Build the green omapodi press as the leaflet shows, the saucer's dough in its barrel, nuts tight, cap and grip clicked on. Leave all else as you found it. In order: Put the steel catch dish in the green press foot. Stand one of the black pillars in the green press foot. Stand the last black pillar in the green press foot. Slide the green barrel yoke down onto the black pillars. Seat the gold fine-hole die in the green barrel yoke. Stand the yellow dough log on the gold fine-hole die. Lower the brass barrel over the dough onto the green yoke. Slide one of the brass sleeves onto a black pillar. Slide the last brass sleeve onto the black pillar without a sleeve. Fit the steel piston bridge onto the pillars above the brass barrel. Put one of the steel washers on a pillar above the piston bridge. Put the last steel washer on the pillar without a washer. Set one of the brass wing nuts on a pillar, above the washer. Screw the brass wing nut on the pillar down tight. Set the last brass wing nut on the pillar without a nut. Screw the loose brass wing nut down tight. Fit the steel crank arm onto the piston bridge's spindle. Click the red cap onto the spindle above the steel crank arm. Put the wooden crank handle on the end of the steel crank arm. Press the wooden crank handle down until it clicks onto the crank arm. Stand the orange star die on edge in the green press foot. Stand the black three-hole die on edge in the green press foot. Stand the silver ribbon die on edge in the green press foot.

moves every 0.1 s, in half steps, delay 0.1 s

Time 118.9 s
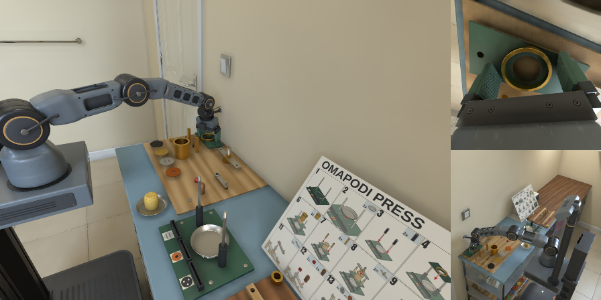C529 R485631521511598519585501448086e422557454

hold
hold
R500494498
R500468498
R501438494
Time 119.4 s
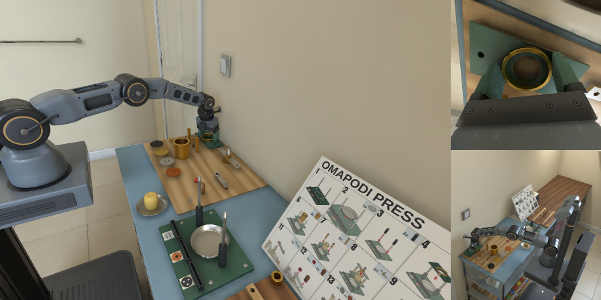C529 R485631521511598519585501448075e422557454

R503416472500498500500
R504416441498496500500
R505432409498494500500
R505452387498494500500
R508464375498494502500
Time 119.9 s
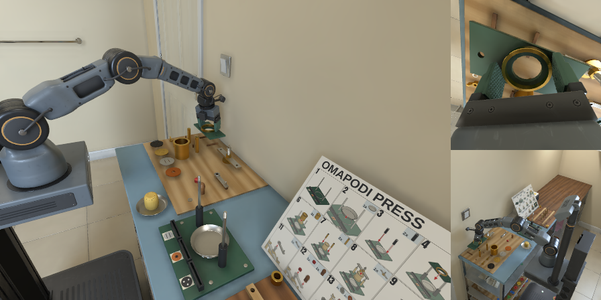C529 R486613507510598519587500451075e421537447

R509466372496496502500
R507466373496496502500
R507466373
R507466373498498500500
R509466370
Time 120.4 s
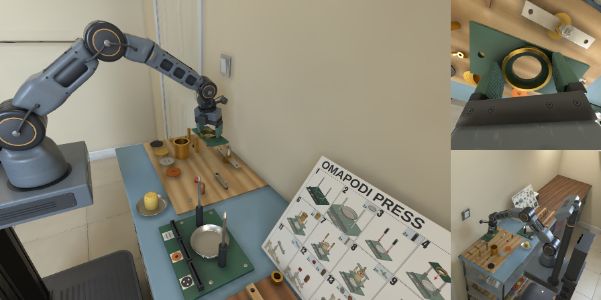C529 R488604474509598518589501454075e419518430

R507466373
R509466372
R509466372500502502500
R509466372
R509466372500502500500
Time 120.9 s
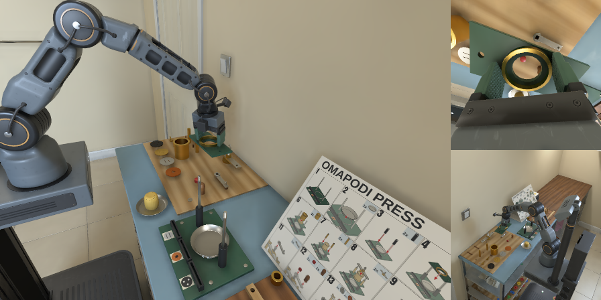C529 R491596441508598518588501453075e415508414

R507466373500502500500
R508466375500504500500
R509466372500504500500
R509468372500504500500
R509466372500504500500
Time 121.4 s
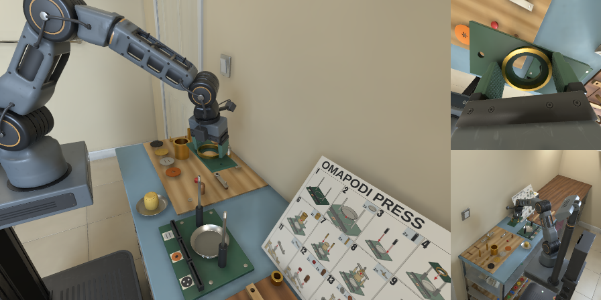C529 R493587409509598519587502451075e412503400

R509466370500506498500
R509468372
R510474374502504498500
R508484383
R506514417
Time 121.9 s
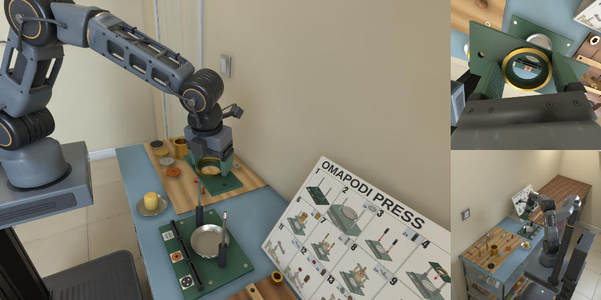C529 R496580376511597520586501448075e412505388

R502540460
R501536490
hold
hold
hold
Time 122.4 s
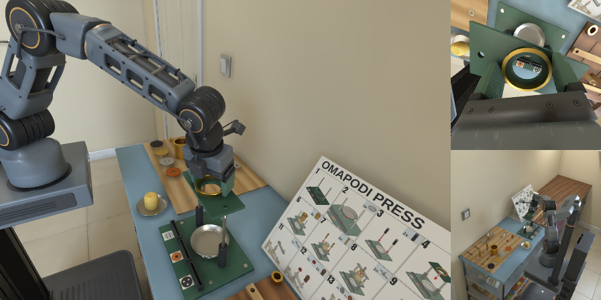C529 R496586368511597520586501448075e415508383

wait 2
R500500500
R500504500
R500508500
R498510500
R498510500
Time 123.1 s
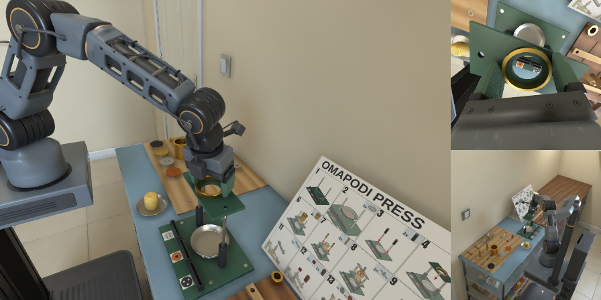C529 R496587368511597520585501448075e416509383

R500510500
R500510500
R500510500
R500510500
R500510500
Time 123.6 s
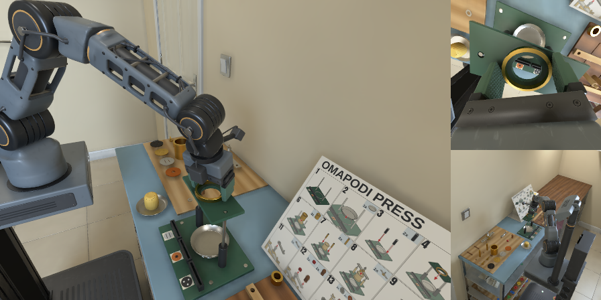C529 R496590368511597520585501448075e416509383

R498512500
R498510500
R500508500
R500504500
R500500500
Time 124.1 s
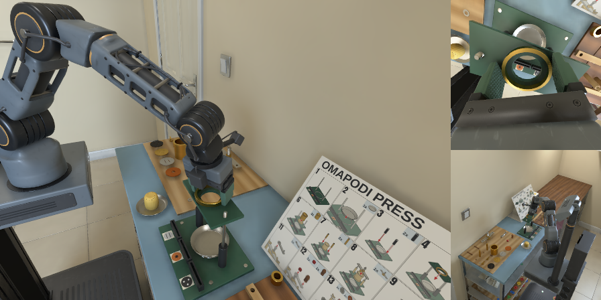C529 R496593368511597520585501448075e417510382

hold
hold
R500518500
R500540500
R500556500502500500500
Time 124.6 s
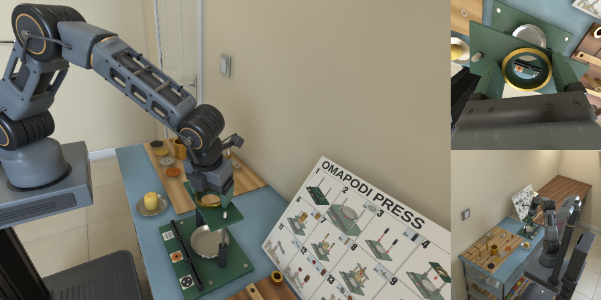C529 R496596368511597520585501448075e418511382

R500556500
R498556498
R498554500
R498548500
R500542500500500500511
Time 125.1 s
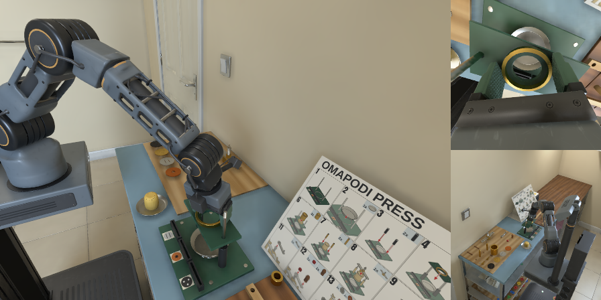C529 R496611368511597521585501448075e423516380

R500526500
hold
hold
hold
hold
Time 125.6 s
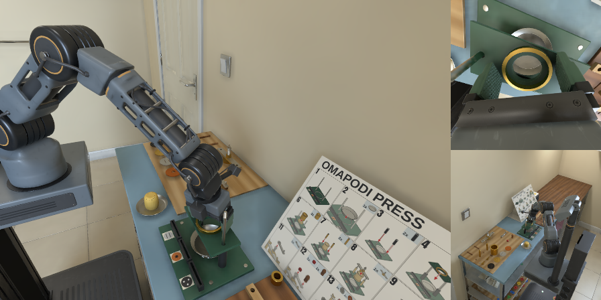C529 R496615368511597521585501448086e425519380

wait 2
R500466500
R500430500
R500394500
R500378500
R498370502
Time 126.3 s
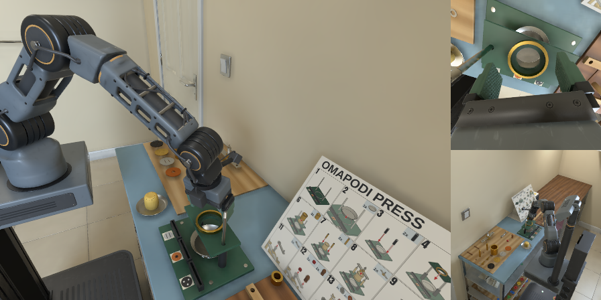C529 R496603368511597521585501448086e420513381

R493374511500500502484
R478394542498498502500
R461426576498496504500
R448470602497492506500
R443508610497490506500
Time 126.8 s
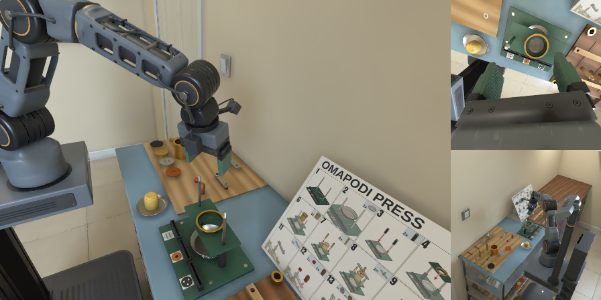C529 R492574376510597520586502449076e408502388

R441530614495490507500
R439534617495488507500
R439534617494486505500
R441534614496484504500
R441534614496482504500
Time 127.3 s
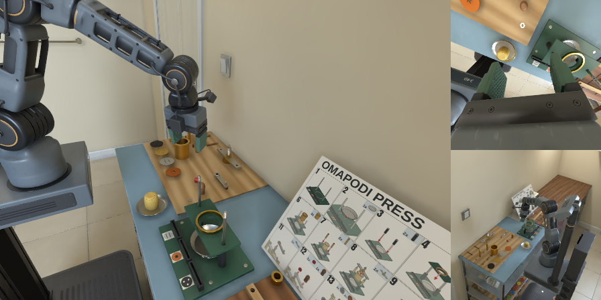C529 R477579402504599516590504457070e397495399

R441532614494482503500
R441532614494482503500
R441532614494480503500
R441534616494478503500
R441534616494478501500
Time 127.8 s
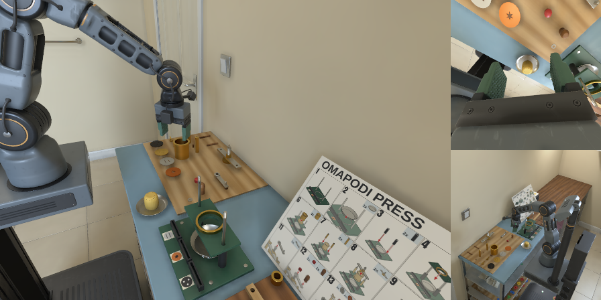C529 R460588434499600510596504473070e392494407

R441534614494478501500
R441534614496480500500
R443534616496480498500
R443538614496480498500
R446556606496482498500
